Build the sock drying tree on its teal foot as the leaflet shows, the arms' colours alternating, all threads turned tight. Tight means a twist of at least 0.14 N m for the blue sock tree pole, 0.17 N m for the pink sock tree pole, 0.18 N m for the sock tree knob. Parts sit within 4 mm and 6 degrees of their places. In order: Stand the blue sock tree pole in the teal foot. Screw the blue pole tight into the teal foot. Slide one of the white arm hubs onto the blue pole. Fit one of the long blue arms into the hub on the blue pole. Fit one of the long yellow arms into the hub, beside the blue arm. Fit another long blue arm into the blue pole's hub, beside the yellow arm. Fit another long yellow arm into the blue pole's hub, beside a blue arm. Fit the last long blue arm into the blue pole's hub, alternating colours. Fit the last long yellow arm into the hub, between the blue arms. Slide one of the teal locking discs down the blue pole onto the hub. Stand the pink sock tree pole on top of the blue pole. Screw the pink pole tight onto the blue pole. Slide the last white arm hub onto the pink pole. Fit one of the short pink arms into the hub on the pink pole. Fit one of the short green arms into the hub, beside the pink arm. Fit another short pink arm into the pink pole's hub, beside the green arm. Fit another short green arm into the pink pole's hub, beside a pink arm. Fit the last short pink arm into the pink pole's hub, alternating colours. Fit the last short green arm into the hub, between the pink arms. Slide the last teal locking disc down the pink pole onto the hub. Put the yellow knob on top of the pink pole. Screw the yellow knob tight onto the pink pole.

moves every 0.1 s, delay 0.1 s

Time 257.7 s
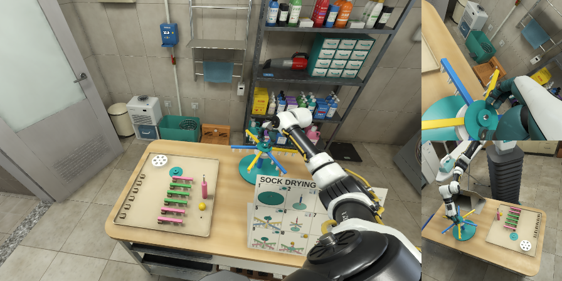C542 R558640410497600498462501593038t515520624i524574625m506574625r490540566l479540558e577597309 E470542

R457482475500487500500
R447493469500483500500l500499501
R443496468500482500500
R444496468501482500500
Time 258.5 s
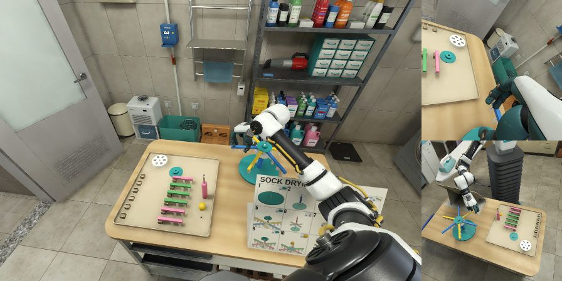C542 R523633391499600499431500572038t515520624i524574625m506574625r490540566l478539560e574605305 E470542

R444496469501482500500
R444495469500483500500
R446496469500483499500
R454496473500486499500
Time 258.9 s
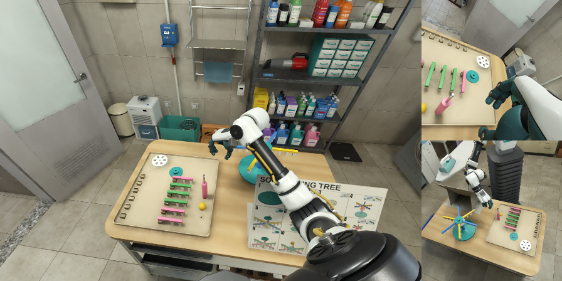C542 R500631378499600499414500552038t515520624i524574625m506574625r490540566l478539560e551618304 E470542

R465496480500489500500
R481497489500494500500
hold
hold
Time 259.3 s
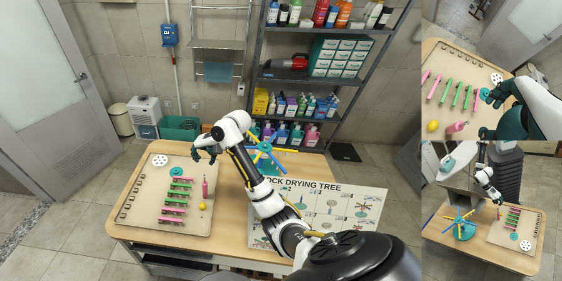C542 R489631372500600500409500541038t515520624i524574625m506574625r490540566l478539560e541622303 E470542

hold
R500515498
R500530498
R500538497
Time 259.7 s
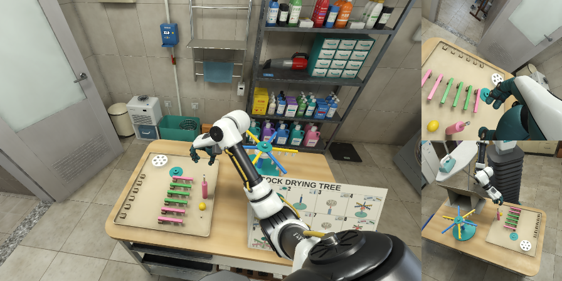C542 R488632372500600500408500540038t515520624i524574625m506574625r490540566l478539560e540622302 E470542

R499530498
R500518499
R500507499
hold
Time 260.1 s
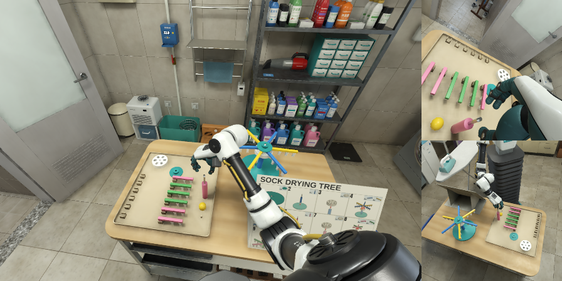C542 R488645372500600499408500540038t515520624i524574625m506574625r490540566l478539560e540625297 E470542

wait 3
R499498499
R498498499
hold
hold
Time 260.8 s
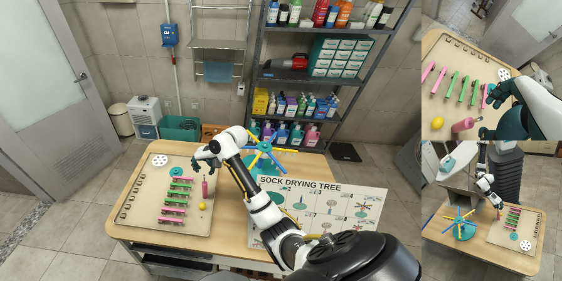C542 R488645372500600500409500540038t515520624i524574625m506574625r490540566l478539560e540625296 E470542

hold
R500507499
R500517500
R500531499
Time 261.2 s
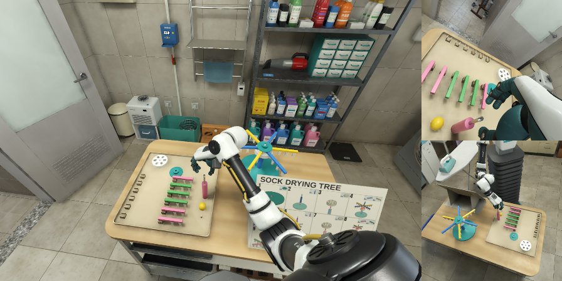C542 R488647372500600500409500540038t515520624i524574625m506574625r490540566l478539560e540626296 E470542

R499539499
R500540499
R500535499
R500525499
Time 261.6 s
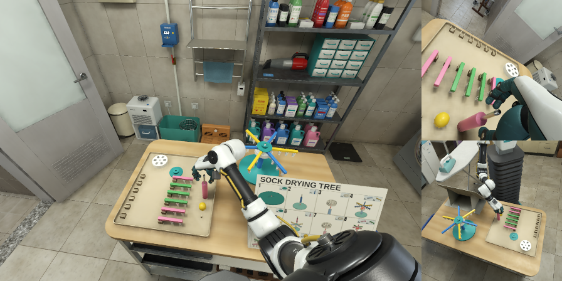C542 R488662372500600499409500540038t515520624i524574625m506574625r490540566l478539560e539628292 E470542

R499515499
R499506499
hold
hold
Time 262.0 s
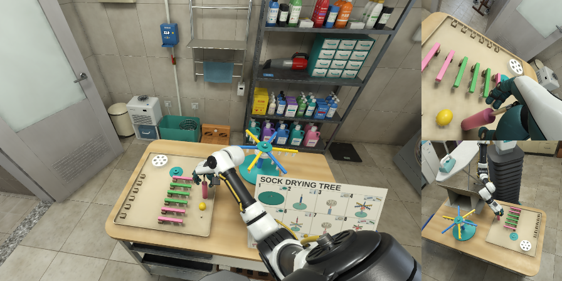C542 R488667372500600500408500540038t515520624i524574625m506574625r490540566l478539560e538628291 E470542

hold
Rt500504500i499495500m500496500
hold
Rt500504500i500495500
Rt500503500i500495500m500496500
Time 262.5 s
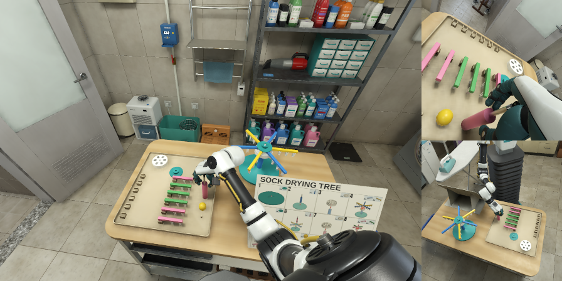C542 R488668372500600500409500540030t515524624i524569625m506570625r490540566l478539560e538629290 E470542

Rt500503500i500495500
Rt500503500i500495500m500496500
Rt500503500i500495500m500496500
Rt500503501i500495500m500496501
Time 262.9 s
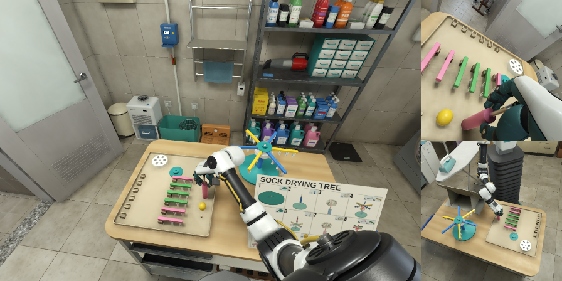C542 R488667372500600500409500540023t515527624i524564626m506566625r490540566l478539560e538629290 E470542

Rt500499501i500500499m500496501
Rt500499500i500501499m500496500
Rm500494500
hold
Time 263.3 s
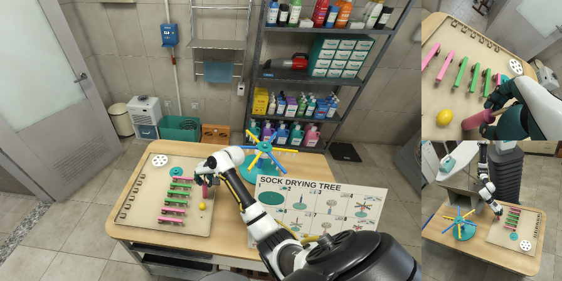C542 R488667372500600500409500540021t515526625i524563625m506561626r490540566l478539560e538629291 E470542

Rt500509498i499498500m500498499r500500499
Rt501515496i499496499m500498497r500500497l501500497
Rt501514497
Rt500513497i499495499m500494497r500500497
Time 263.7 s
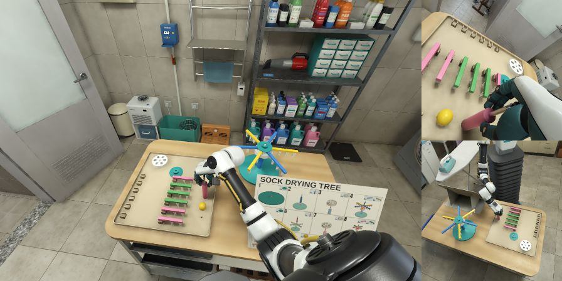C542 R488668372500600500409500540018t515529624i524563625m506561625r490540564l479539558e538629290 E470542

Rt500513497i499493498m500492497r500500497l501501497
Rt501514497r500500497
Rt501514496r500500497l500501498
Rr500501497l500500498
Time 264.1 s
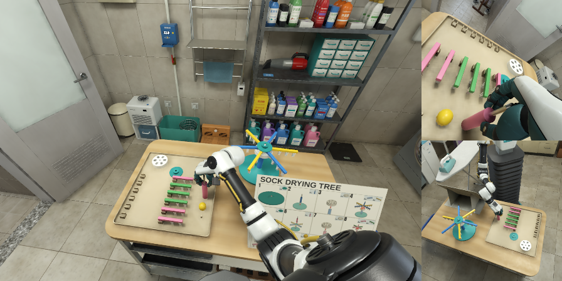C542 R488668372500600500409500540018t515529624i524563625m506561625r490540561l479540554e538629290 E470542

hold
Rr500501498l500501498
R499497499
R499492499
R500484499r500501499l500501499
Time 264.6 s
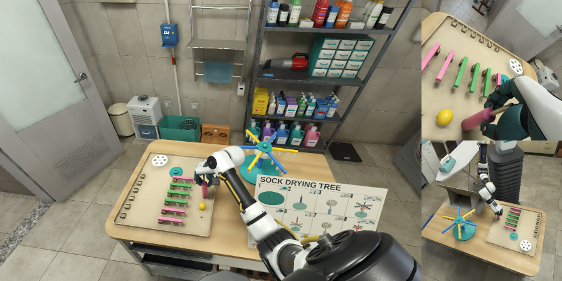C542 R488667372500600500409500540017t515530624i524563625m506561625r490541558l478541552e538629290 E470542

R503470501
R509458505
R523455513t501516495i499492497m499491496r500501499
R536461520t501518494i499491497m499490495
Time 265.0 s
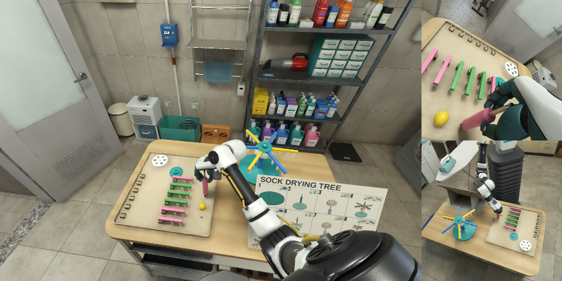C542 R490658373500600500409500540017t515530624i524563625m507561625r490542557l478542551e541627293 E470542

R546465525t502520493i498490497m499489495r499501499
R548466526
R547466525500501501500
R546465525t501519494
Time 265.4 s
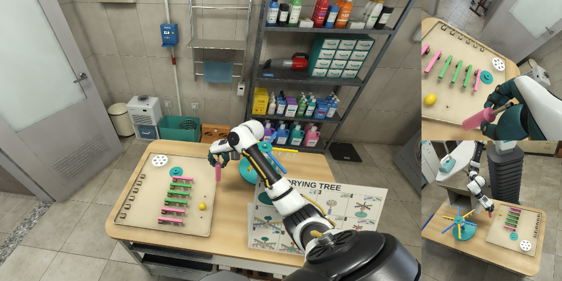C542 R505645381500600500408500540017t515530624i523563625m505561625r490543556l478542551e557617303 E470542

R546466525
R546467525
R546467526
R547466526500501500500
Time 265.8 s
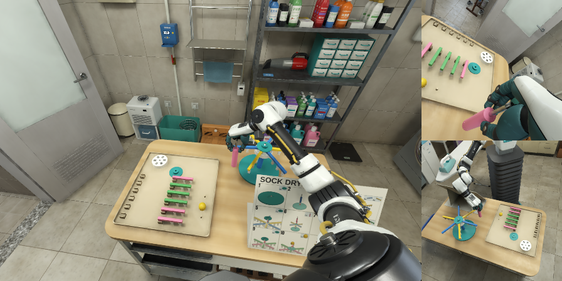C542 R523632391499600500409499541017t515530624i523563625m505560625r489543556l478542551e571602310 E470542

R546466525
R547466525
R546467525500501499500
R545467525
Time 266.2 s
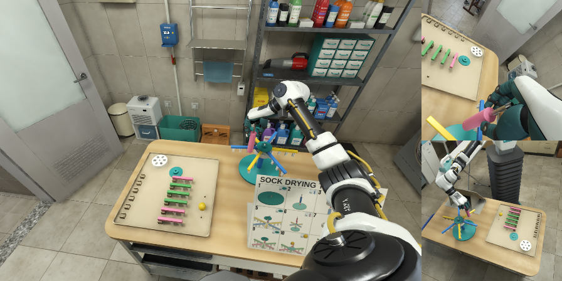C542 R542620401499600500409499542017t515530624i523563625m505560625r489543556l478542551e574590317 E470542

R538471521
R529478515
R515487507
hold
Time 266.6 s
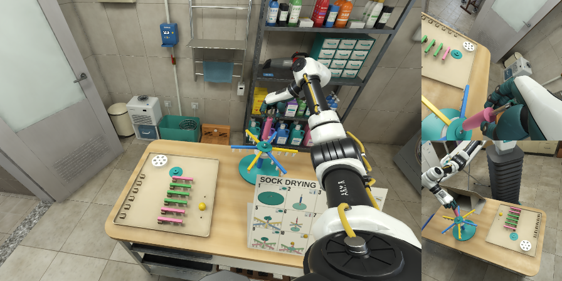C542 R557609410499600500410500543017t515530624i523563625m505560625r489543556l478542551e567580326 E470542

hold
hold
R500498497
R500500498
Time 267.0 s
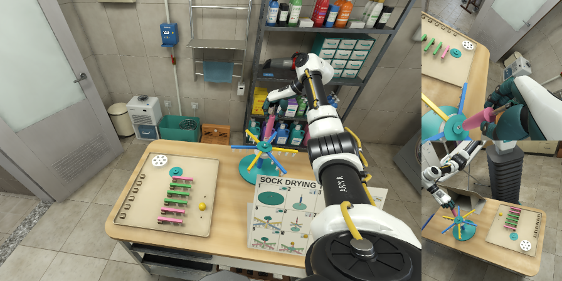C542 R559608411500600500410500543017t515530624i523563625m505560625r489543556l478542551e566578328 E470542

R501508499499500501500
R501517499497500502500
R500521499
R499518498
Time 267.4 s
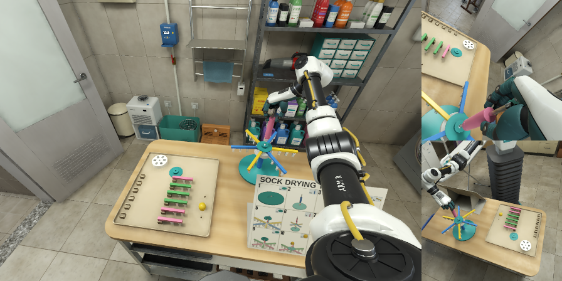C542 R560612411499600498410500543017t515530624i523563625m505560625r489543556l478542551e564578329 E470542

R499510497
Rt500519494i499489496m500490496
R499498497500500500500
hold
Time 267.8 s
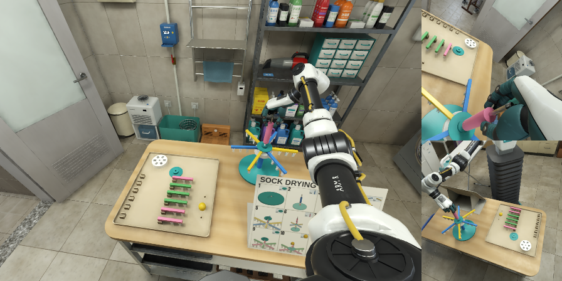C542 R559618411498600497409500543017t515530624i523563625m505560625r489543556l478542551e563579329 E470542

hold
hold
hold
hold
R500497495
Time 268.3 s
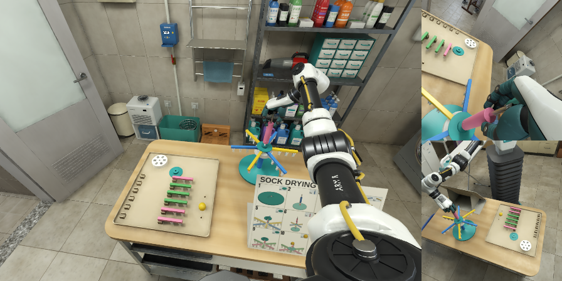C542 R559618411498600496409500543016t514530624i524562625m506560625r489543556l478542551e563578329 E470542

hold
R500498495
hold
hold
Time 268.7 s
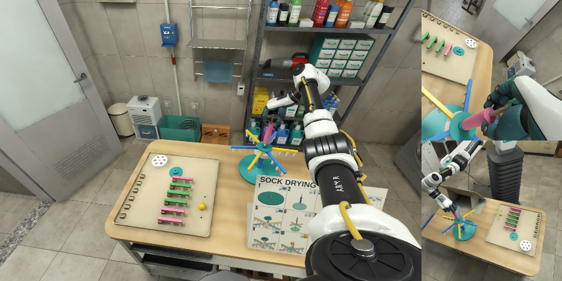C542 R559618411498600496409500542016t514530624i524562625m506560625r489543556l478542551e564579328 E470542

R499497497
R499499498t503519494
R499502499
R498505499
R498506498
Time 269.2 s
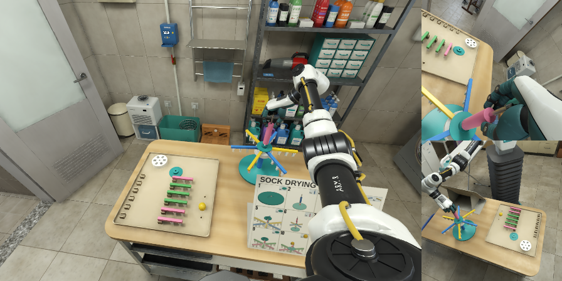C542 R559619411498600496410500543016t514530624i524562625m506560625r489543556l478542551e563579329 E470542

R499505498
hold
R500499498
hold
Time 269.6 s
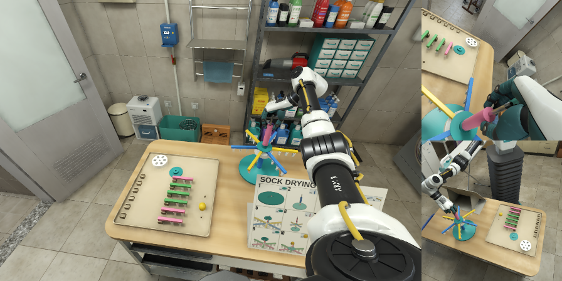C542 R559621411498600496409500542016t515530624i524563625m505560625r489543556l478542551e562579329 E470542

R500499498
R500499498500501500500
R501499498500507500500
R501499498500514500500
R501499498500519499500
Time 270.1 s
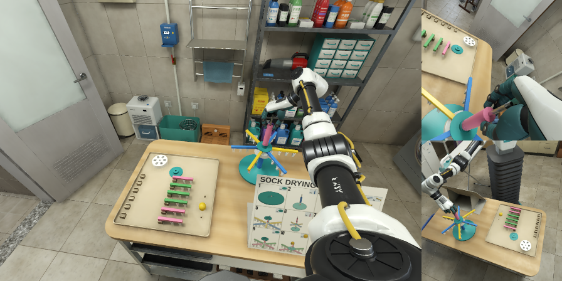C542 R559621411498600496412500547016t516530624i524563625m505559625r489543556l478542551e564580328 E470542

R500499498500520500500
R500499498500521500500
R500499498500521500500
R500499498500520500500
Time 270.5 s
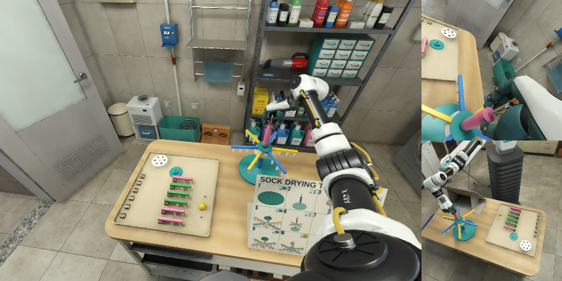C542 R559621411497600497427500568016t515530624i524563625m505560625r489543556l478542551e572586321 E470542

R500499498500520500500
R500499499500520500500t501519494i497488496
R499499499500520500500
R499499499501520500500
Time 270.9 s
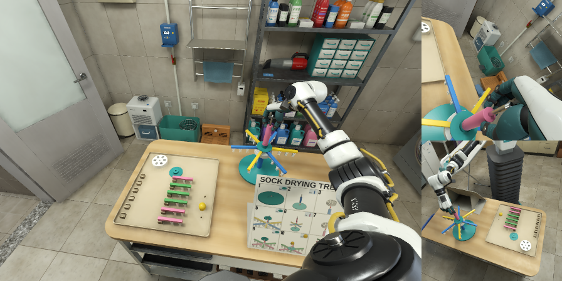C542 R559621411496600498448500585016t515530624i524563625m505559625r489543556l478542551e579588315 E470542

R499499499501520500500
R499499499500520500500
R499499499500520500500
R499499499500520500500
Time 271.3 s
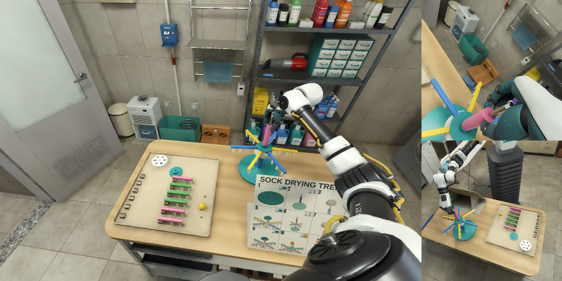C542 R559621411496600499472500596016t515530624i524562625m505559625r489543556l478542551e582589311 E470542

R499499499500520500500
R499499500500520500500
R499499500500520500500
R499499500500520500500
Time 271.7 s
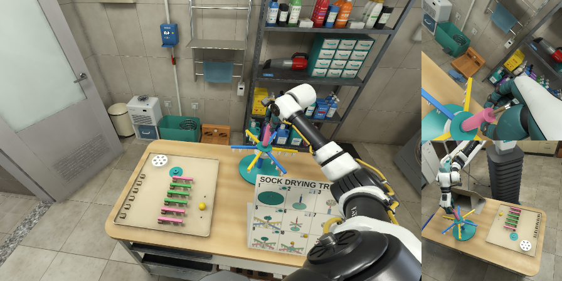C542 R559621411496600500502500600016t515529624i524562625m505559625r489543556l478542551e579594310 E470542

R499499500500520500500
R499499500500520499500
R499499500500520499500
R499499500500520500500
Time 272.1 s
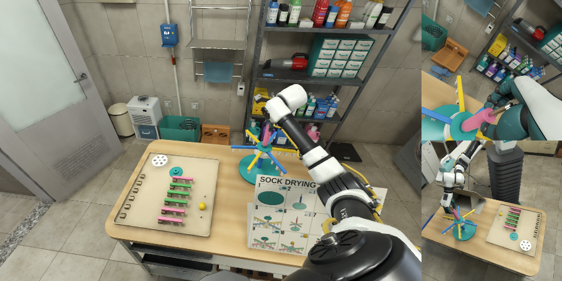C542 R559621411496600501525500597016t514529624i523562625m505559625r489543556l478542551e574598312 E470542

R499499500500520500500m501493496
R499499500500519500500
R499499500500519499500
R499499500500520499500
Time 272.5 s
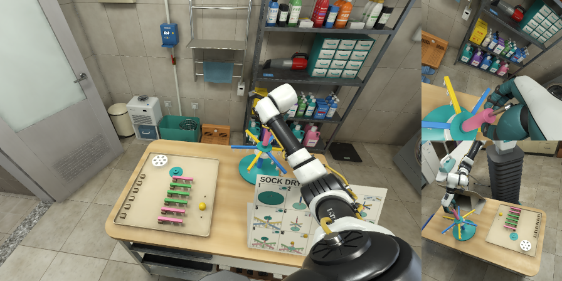C542 R559621411496600503552500585017t513529624i523561624m507560625r489543556l478542551e564603315 E470542

R499499500500520500500
R499499500500520500500
R499499500500520500500t505521494m499492497
R499499500499520499500
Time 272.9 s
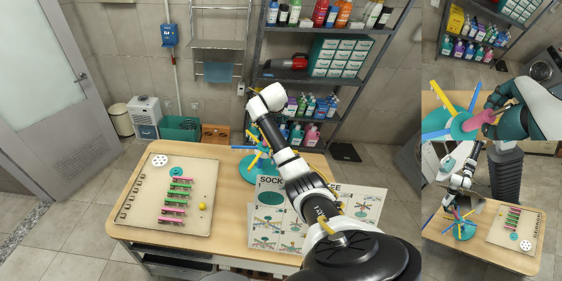C542 R560621411497600503571500571017t513529624i523561624m507560625r489543556l478542551e557604317 E470542

R499499500499520499500
R499499500500520500500
R499499500500520500500
R499499500500520500500
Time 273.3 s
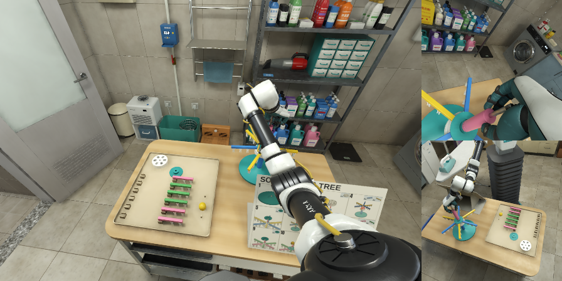C542 R560621411498600504587500550016t513529624i523561624m506559625r489543556l478542551e548603321 E470542

R499499500500519499500
R499499501500519499500t506522493
R499499501500520500500
R499499501500520500500
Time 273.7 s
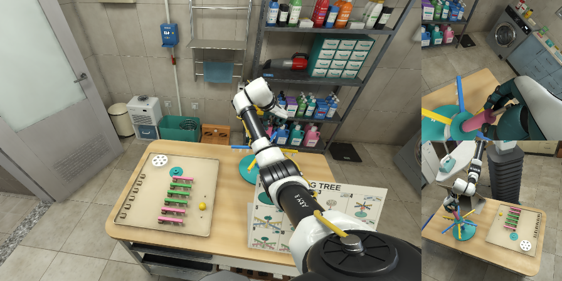C542 R560621411499600504597500526016t513529624i523561624m506559625r489543556l478542551e540600326 E470542

R499499500500520500500
R499499500500519500500t507521493
R499498500500519500500
R500498501500513500500
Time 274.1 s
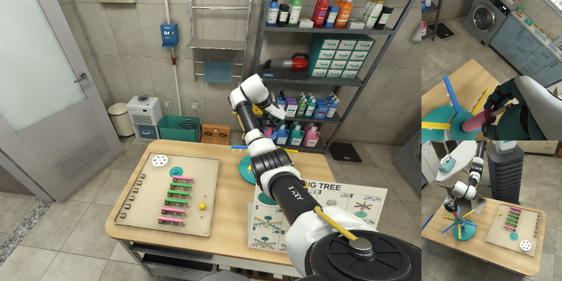C542 R560621411500600504600500500016t513529624i523561624m505559625r489543556l478542551e534594330 E470542

hold
hold
hold
R499499500498497500500t504512497i499494498m500495498
R498499499496492501500t500501500i500499500m500499500
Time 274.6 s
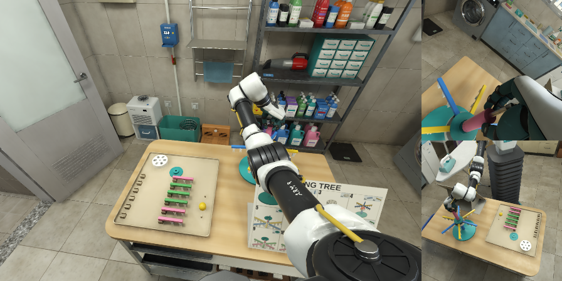C542 R560621411501600504600500491016t513529624i523561624m505559625r489543556l478542551e532590332 E470542

R498499500496480501500t500498500i500502500m500502500
R498499500498468500500t500496500i500504500m500504500
R498499499500458500500m500504500
R499498498500450500500i500502500
